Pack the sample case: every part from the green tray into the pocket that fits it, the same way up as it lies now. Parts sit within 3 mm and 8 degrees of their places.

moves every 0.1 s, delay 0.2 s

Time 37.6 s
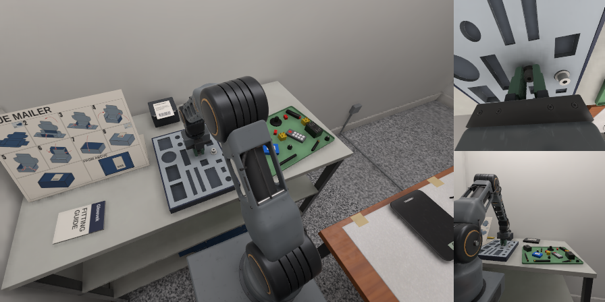C550 R473660381500600500592500540016e505558323 E479550

hold
hold
R500497500
R501490500
R507486504
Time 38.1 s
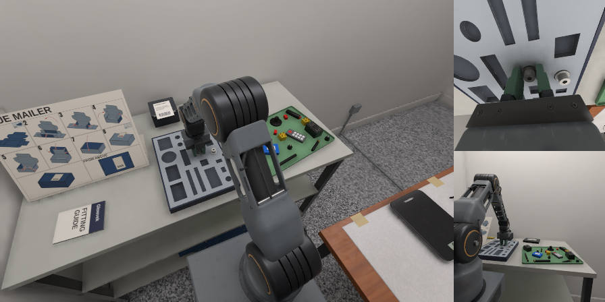C550 R473660381500600500592500540026e505558323 E479550

R520486511500501500500
R533489518
R541494521500501500500
R544498523500501500500
R544500523500501500500
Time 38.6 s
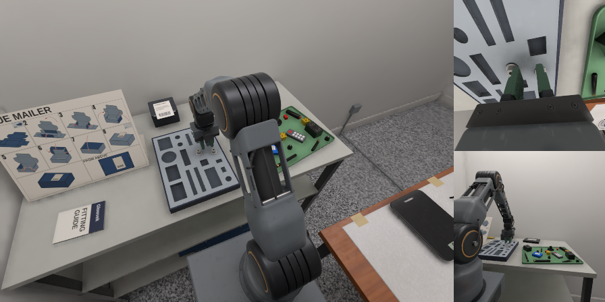C550 R483653387500600500592500539026e509555322 E479550

R544501523500502500500
R545501523
R545500524500502499500
R544500523500502499500
R544500523500502500500
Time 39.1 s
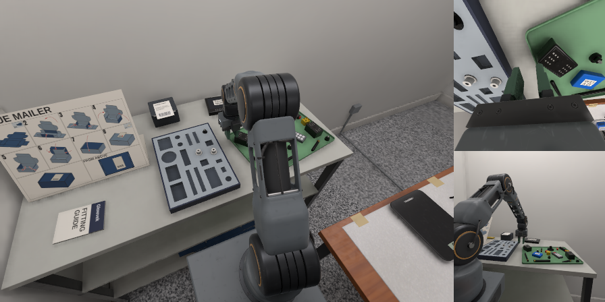C550 R508653400499600500593501537026e520558329 E479550

R544500523500502500500
R544500523
R541500521501501500500
R535501518
R527502514500501499500
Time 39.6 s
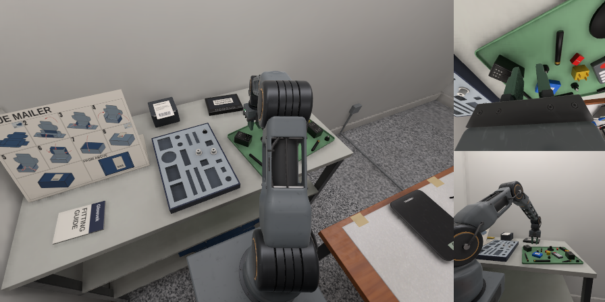C550 R533653413499600499594501534026e531566337 E479550

R518502510
R511503506
R506503503
R502503501
R500502500
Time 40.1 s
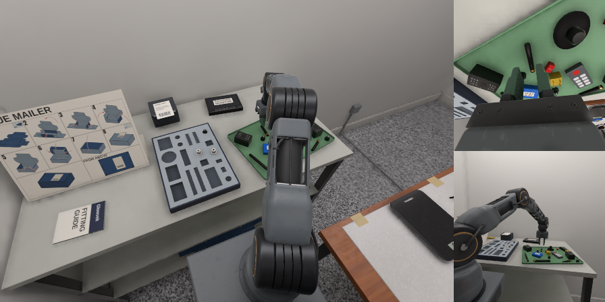C550 R544654420500600499595500532026e537573341 E479550

R500501500
R500501500
hold
hold
hold
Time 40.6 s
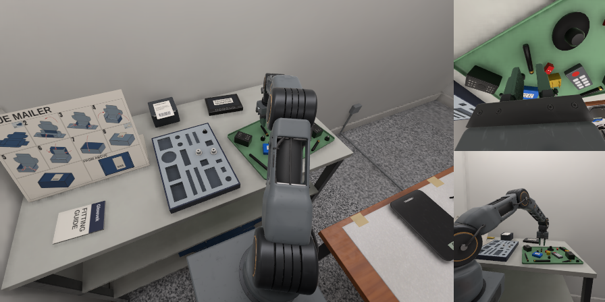C550 R544655420500600500595500532026e537573342 E479550

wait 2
R500506500
R500513500
R500520500
R500523500
R500519500
R500512500
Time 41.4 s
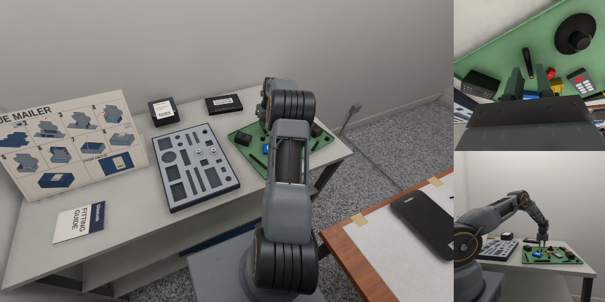C550 R544660420500600500595500532026e537576343 E479550

hold
hold
R500500500
hold
R500500500500500500474
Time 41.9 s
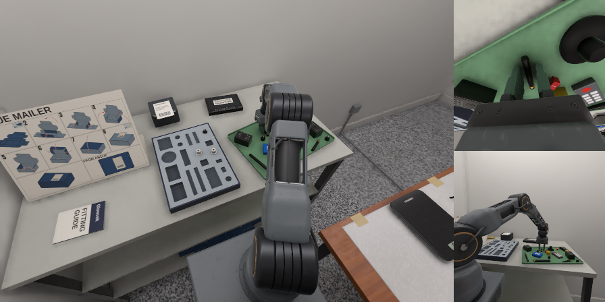C550 R544667420500600500595500532026e537578345 E479550

hold
hold
hold
hold
hold
hold
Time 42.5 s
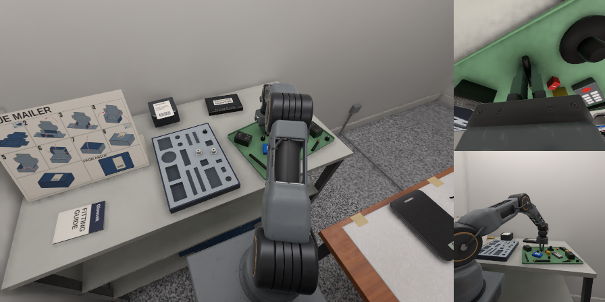C550 R544667420500600500595500532010e537578345 E479550

R500499500
R500497500
R500492500
R498485499
R488475497
R477470496500499500500
R465477493
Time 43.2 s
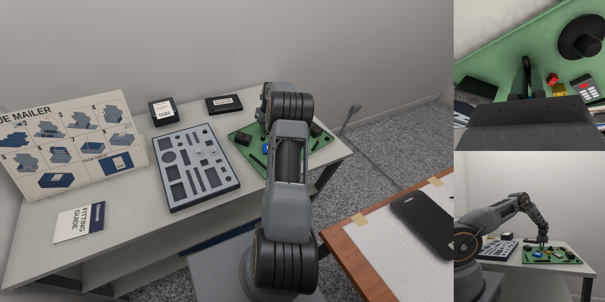C550 R544663419500600500595500532010e537576344 E479550

R456488491500499500500
R450495490500498500500
R449498490
R450499490499498501500
R451500490
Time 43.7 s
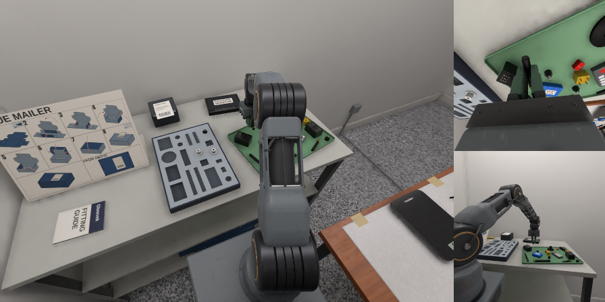C550 R524653415500600500594500535010e527568338 E479550

R451500490500498500500
R450500490
R450500490500498500500
R450501490
R452502490500499501500
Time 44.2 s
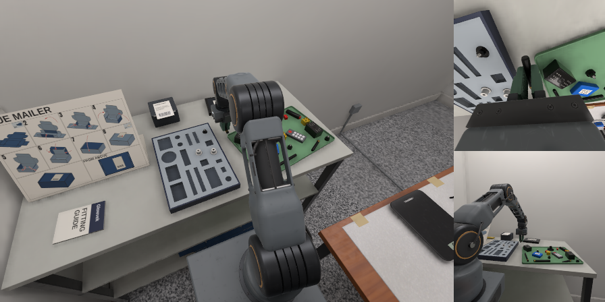C550 R496653409500600500593500537010e515567335 E479550

R457503492500499501500
R467506494
R476508495
R486508497
R494506499
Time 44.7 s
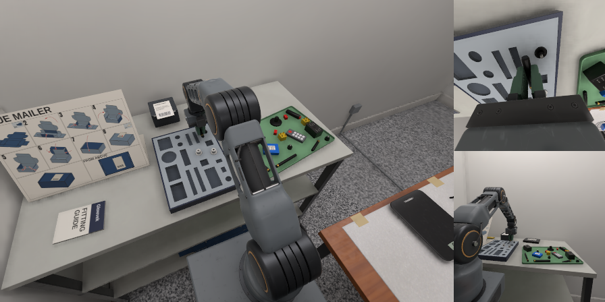C550 R472654404500600499592500540010e504570334 E479550

R498505500
R499503500
hold
hold
R501500500
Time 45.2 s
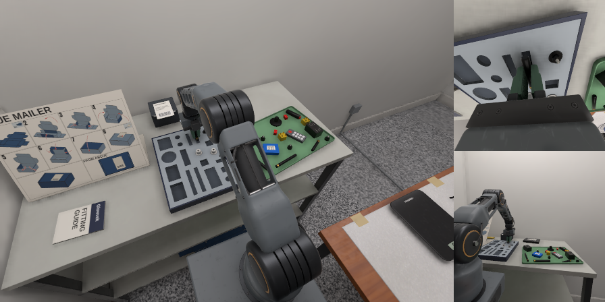C550 R467657403500600500592500539010e501572335 E479550

hold
hold
R500500500
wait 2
R500504500
R500507500
R500507500
R500505500
hold
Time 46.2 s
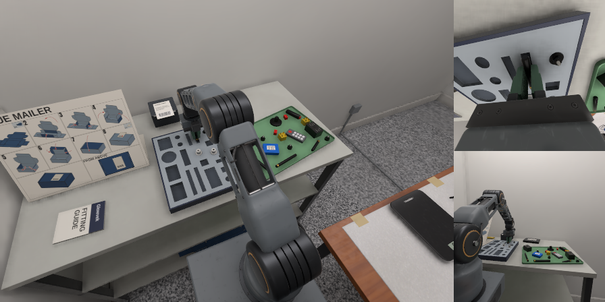C550 R467659403500600499592500539010e501573335 E479550

R500501500
hold
hold
R500500500500499500524
hold
hold
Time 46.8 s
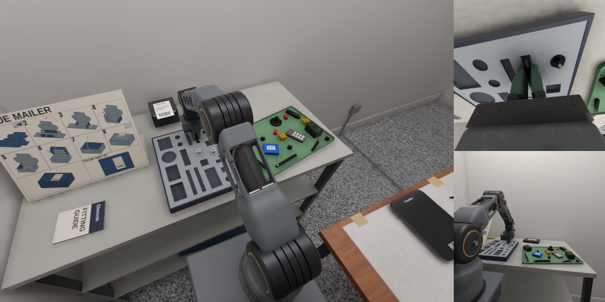C550 R467661403500600500592500540010e501573335 E479550

hold
hold
hold
R501496500
R502489500
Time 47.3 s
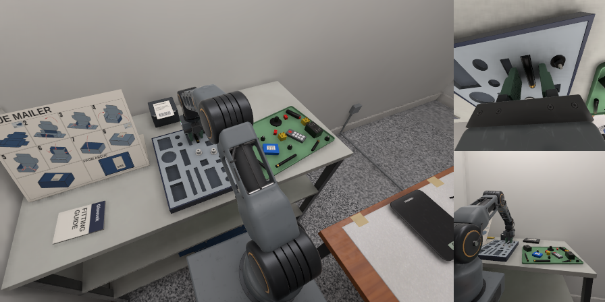C550 R467661403500600500592500540034e501573335 E479550

R510481503500499499500
R524475508500495499500
R536478513500490499500
R546487515500486498500
R550495517500482497500
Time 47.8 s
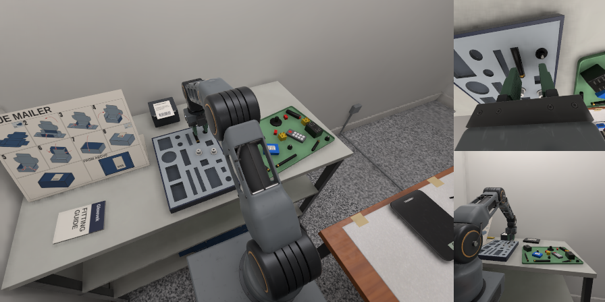C550 R475652406501600500589499545034e504570334 E479550

R550499517499480496500
R550500517499478495500
R550500517499476495500
R551500517498476496500
R551500516498476496500
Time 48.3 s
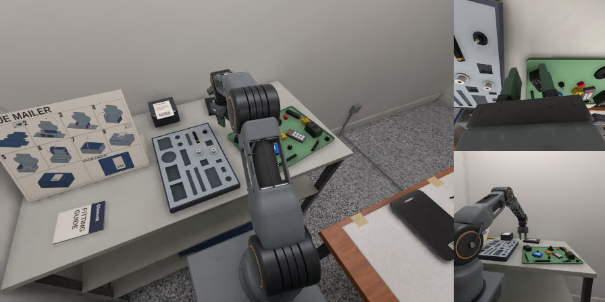C550 R502649416507600500566495575034e515569338 E479550

R551500517498475495500
R550500517497476495500
R550500517497477496500
R551500517497479496500
R550501516497481496500
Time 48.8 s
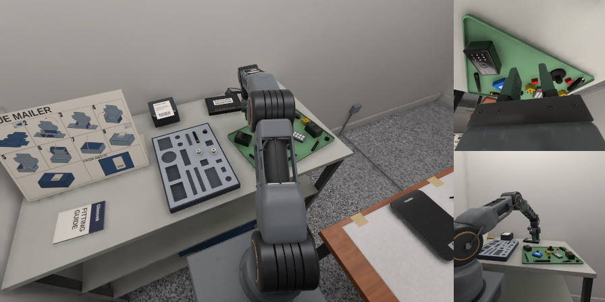C550 R530649425515599500524496597034e526575343 E479550

R546503516498484497500
R540504514499488497500
R531507510499493498500
R520508506499497499500
R510508504
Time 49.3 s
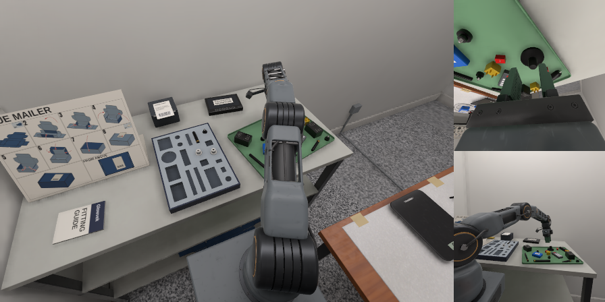C550 R555651434520598501494500600034e537589349 E479550

R505506502
R502504501
hold
R499501500
hold
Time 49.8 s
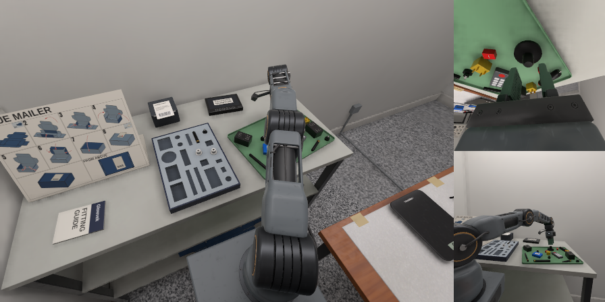C550 R560654435520598501493501600034e540597351 E479550

hold
hold
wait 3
R500505500
R500510500
R500515500
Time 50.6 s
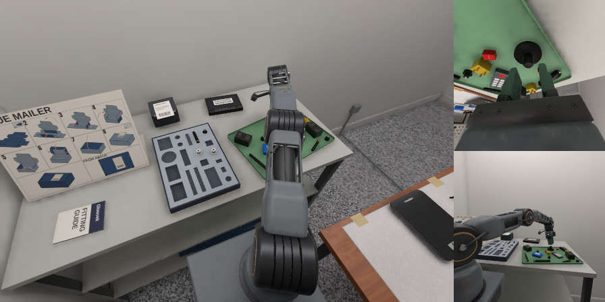C550 R560655435520598501493500600034e540596351 E479550

R500517500
R500514500
R500509500
R500504500
hold
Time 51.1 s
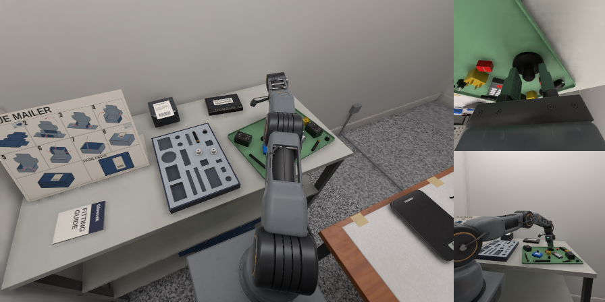C550 R560662435520598501493501600034e540599352 E479550

hold
R500499500500499500466
hold
hold
hold
hold
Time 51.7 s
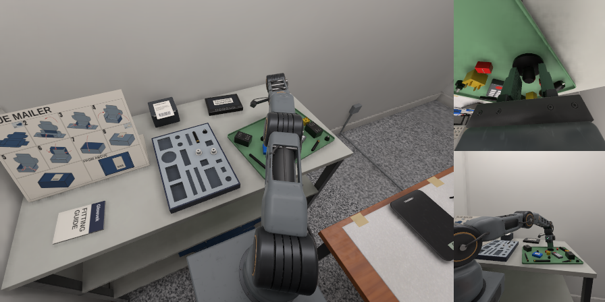C550 R560663435520598501492501600029e540599352 E479550

hold
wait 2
R500498500
R499491500
R497483499
R488474494
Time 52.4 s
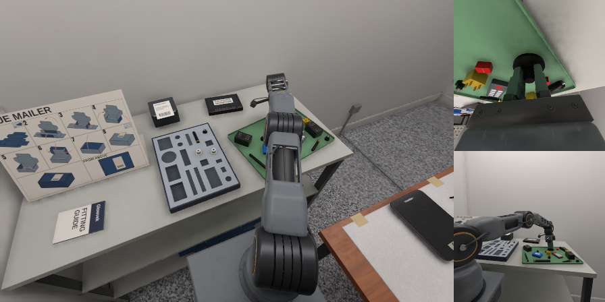C550 R560663435520598501492501600020e540599352 E479550

R477470488
R465476482
R456488478
R453496477500499500500
R453499477
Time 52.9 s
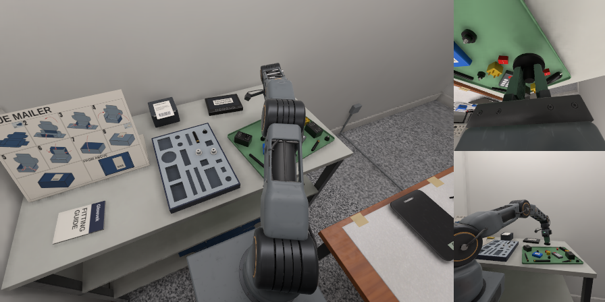C550 R550650430521598501492500600020e535583347 E479550

R453499476
R453500476499499501500
R452500476
R452500477499499500500
R453500477
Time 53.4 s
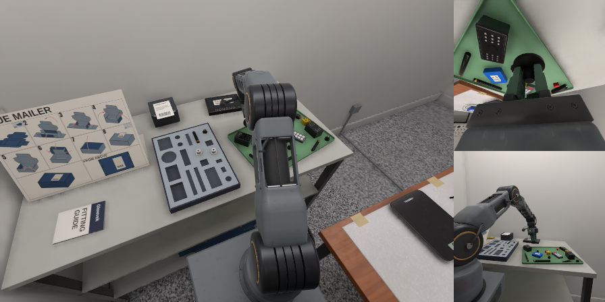C550 R524649417520598502490500600020e523568338 E479550

R453500477500499500500
R452499476
R452500476500499500500
R453500477
R453500477499499501500
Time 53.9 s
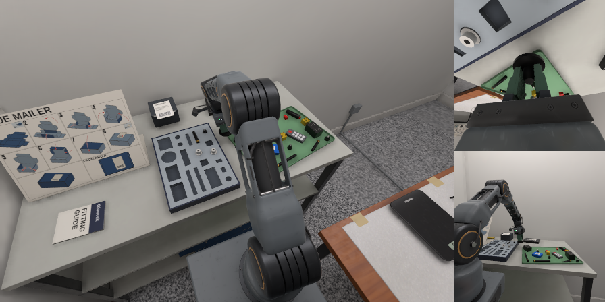C550 R497649403521598502489500599020e511562331 E479550

R453500476499498501500
R452500476
R453500477
R453500477
R455501477500499500500
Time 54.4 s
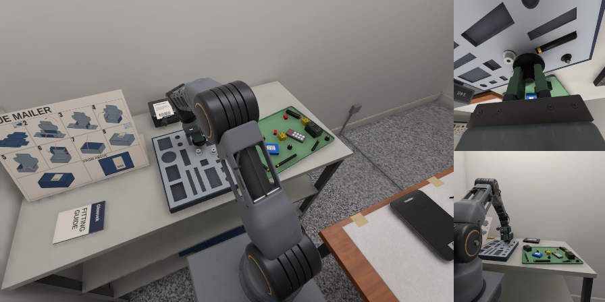C550 R471649390521598502486501599020e500561325 E479550

R459504479
R467506484
R477508489
R488508493
R494506497
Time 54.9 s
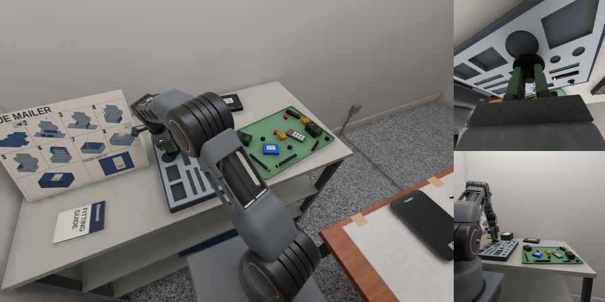C550 R448651378521598503485501599020e489565321 E479550

R498504500
R499503500
R500502500
hold
hold
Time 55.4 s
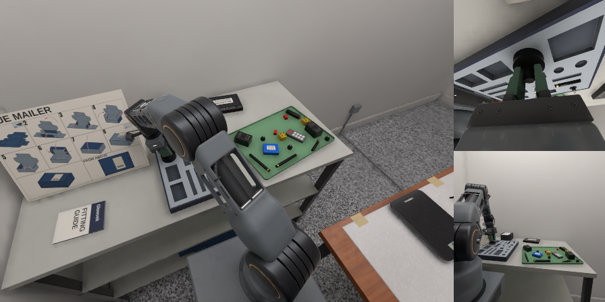C550 R444654376521598502485501599020e487568321 E479550

hold
hold
R500500500
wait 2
R500501500
R500503500
R500505500
R500506500
R500506500
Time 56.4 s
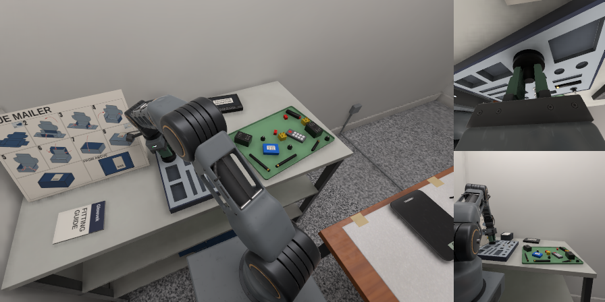C550 R444655376521598502485501599020e486568321 E479550

R500505500
R500505500
hold
hold
R500500500
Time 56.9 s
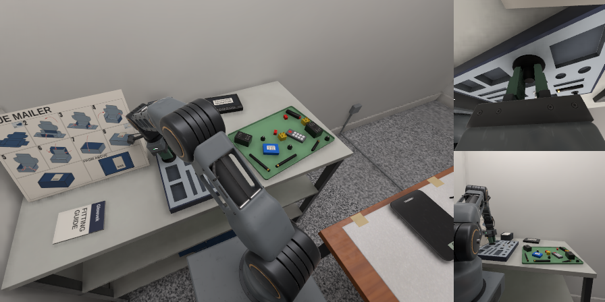C550 R444658376521598502485501599020e486569321 E479550

hold
hold
hold
hold
hold
R500500500500500500533
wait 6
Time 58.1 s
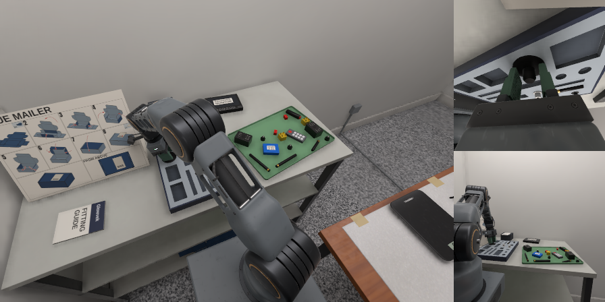C550 R444658376521598502485501599039e486569321 E479550

hold
R502497500
R504490501
R514484503500501500500
R530482508500503501500
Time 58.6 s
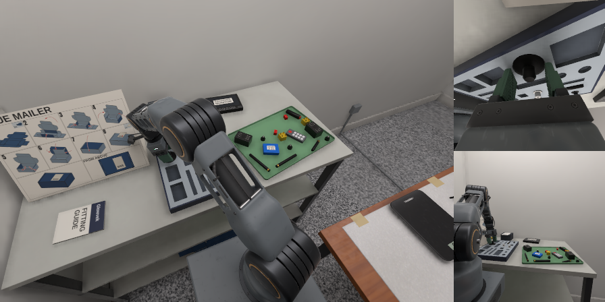C550 R444657376521598502485501599053e486569321 E479550

R543485511501505502500
R550493513501506502500
R552498513501507502500
R553499513501509502500
R553499513501510502500
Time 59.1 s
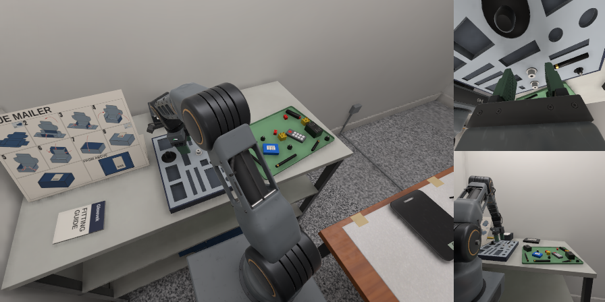C550 R465650382518598502493499600053e497560321 E479550

R552500513501510502500
R552500513501510502500
R552500513502511503500
R553500513502511503500
R553500514501512502500
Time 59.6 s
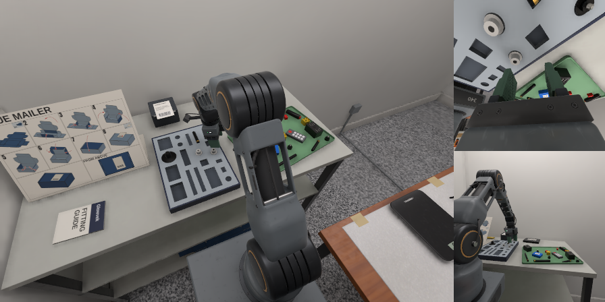C550 R494650389513599501513497599053e511555322 E479550

R552500514501512502500
R552500513501511503500
R552500513501511503500
R552500514500511502500
R552500513500511502500
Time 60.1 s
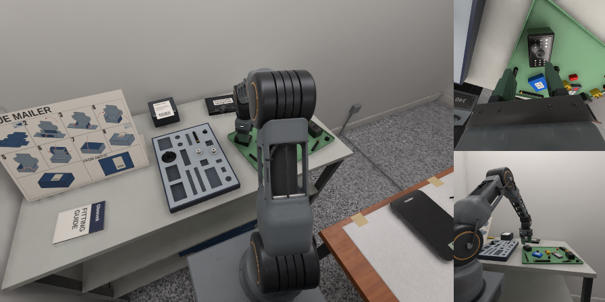C550 R523650397507600501535497594053e525554325 E479550

R553500513500511503500
R552500513500510502500
R553500513500509502500
R552501513501508502500
R550502513501507501500
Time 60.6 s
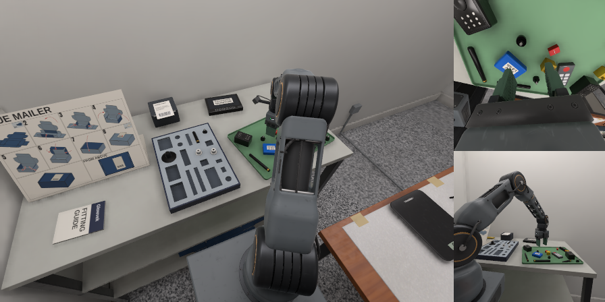C550 R553650405502600500553499585053e538560331 E479550

R544504511500505501500
R533507508500503500500
R522508506500502500500
R512507504
R506506502
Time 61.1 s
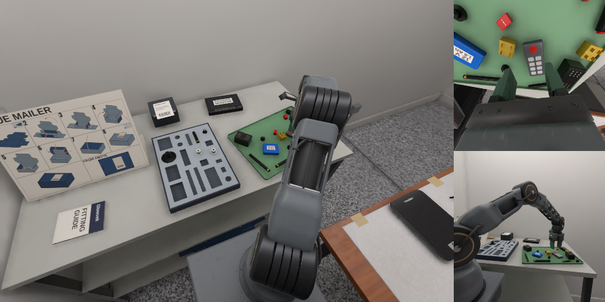C550 R576653411499600500562501579053e550570336 E479550

R502504500
R500502500
R500502500
hold
hold
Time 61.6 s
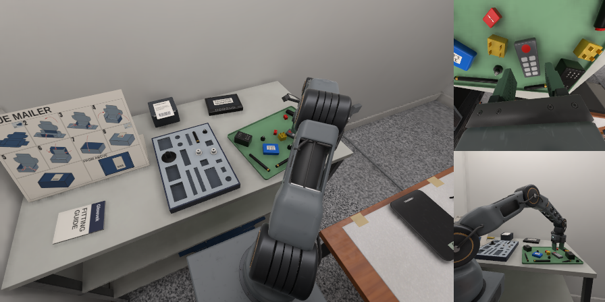C550 R578655411499600500562501578053e553573338 E479550

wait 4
R500505500
R500511500500499500500
R499518500
R499521500
R500517500
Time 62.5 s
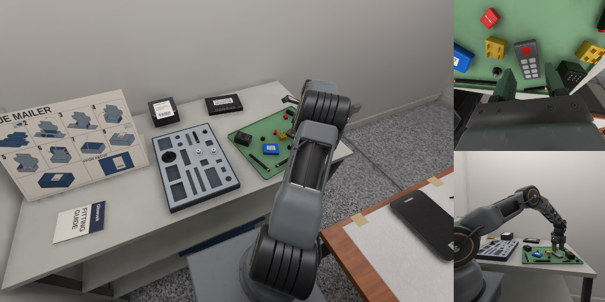C550 R578658411499600500562501579053e553574338 E479550

R500511500
hold
R500501500
hold
hold
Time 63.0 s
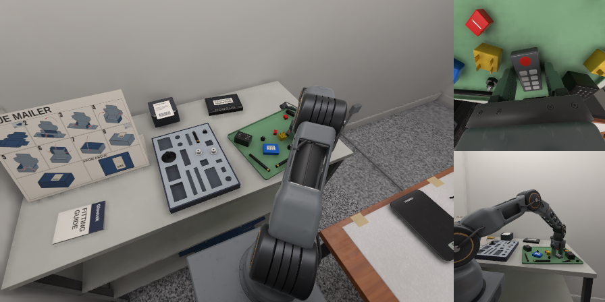C550 R578665411499600500561501579053e553577340 E479550

R500500500500500500460
R500500500500500500460
R500500500500500500460
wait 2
R500500500500500500460
R500500500500500500460
hold
R500499500
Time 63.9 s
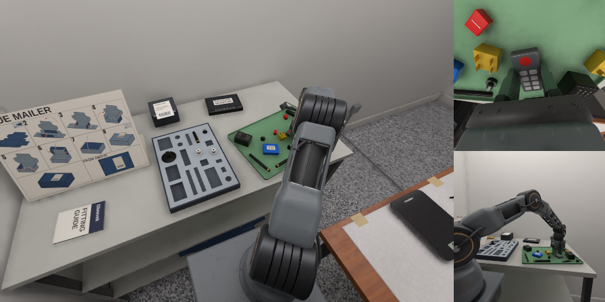C550 R578665411499600500561501579039e553577340 E479550

hold
R500495500
R500488500
R498477499
R496465497
R486466490500501500500
R470478481500503500500
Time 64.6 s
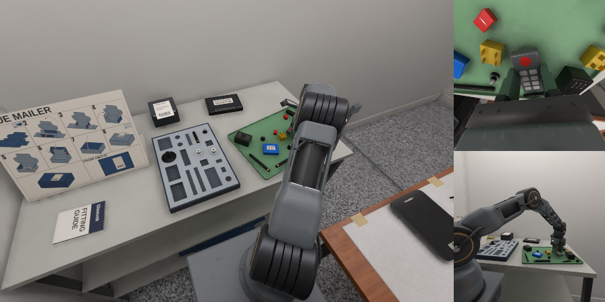C550 R578660411499600500561500579039e553574339 E479550

R460490475499505500500
R457496473499506500500
R456499472500507500500
R456500472500508500500
R456500472499508501500
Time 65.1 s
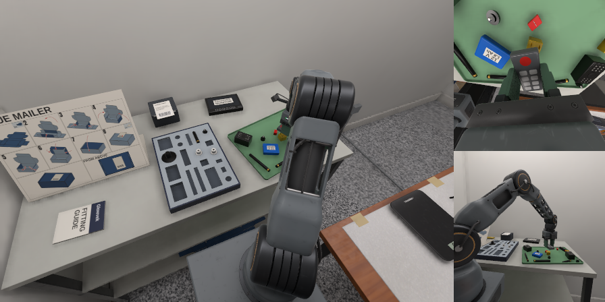C550 R562649401500600500567500575039e544559328 E479550

R456500472499508501500
R456500472500509500500
R456500472500509500500
R456500472500509501500
R457500473500509501500
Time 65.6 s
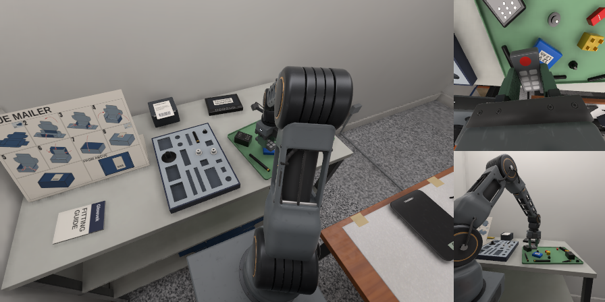C550 R537649385500600500578500563039e533548317 E479550

R457500472499509501500
R456500472499508501500
R456500472500507500500
R455500473500507500500
R457501474500506501500
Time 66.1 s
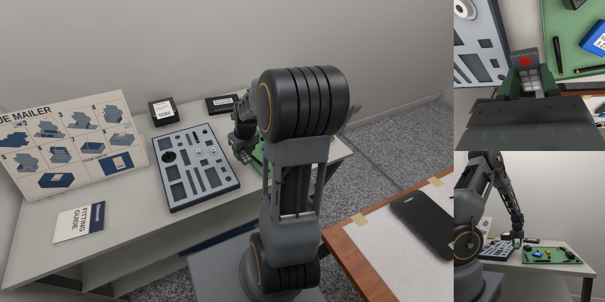C550 R513649368500600500587500549039e525543306 E479550

R460503475499505501500
R468507480
R478513487
R489514494
R496511498
